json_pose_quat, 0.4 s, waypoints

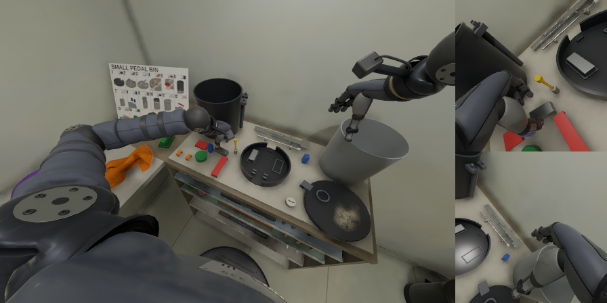R 535 -114 282, 0 0 -100, 96 30 0, 96, tips 15 -12 123, 21 106 124, 4 106 125, -13 107 122, -28 104 102. L 502 224 71, 0 0 -100, -99 15 0, 26, tips 15 -18 125, 15 -75 126, 6 -43 74, -10 -40 66, -21 -39 59. Base. Camera 119 32 546, 58 26 -77, 41 -91 0
{"right": {"position": [0.535, -0.114, 0.282], "rotation": [0.001, -0.594, -0.805, -0.001], "gripper": 0.096, "thumb": [0.015, -0.012, 0.123], "index": [0.021, 0.106, 0.124], "middle": [0.004, 0.106, 0.125], "ring": [-0.013, 0.107, 0.122], "little": [-0.028, 0.104, 0.102]}, "left": {"position": [0.502, 0.224, 0.071], "rotation": [0.000, 0.651, -0.759, 0.000], "gripper": 0.026, "thumb": [0.015, -0.018, 0.125], "index": [0.015, -0.075, 0.126], "middle": [0.006, -0.043, 0.074], "ring": [-0.010, -0.040, 0.066], "little": [-0.021, -0.039, 0.059]}, "base": [0.000, 0.000, 0.000]}

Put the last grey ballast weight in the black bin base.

{"right": {"position": [0.536, -0.114, 0.282]}, "left": {"position": [0.501, 0.231, 0.059], "rotation": [0.000, 0.650, -0.760, 0.000], "gripper": 0.019, "thumb": [0.015, -0.020, 0.125], "index": [0.016, -0.073, 0.126], "middle": [0.006, -0.044, 0.074], "ring": [-0.010, -0.040, 0.067], "little": [-0.021, -0.040, 0.059]}}
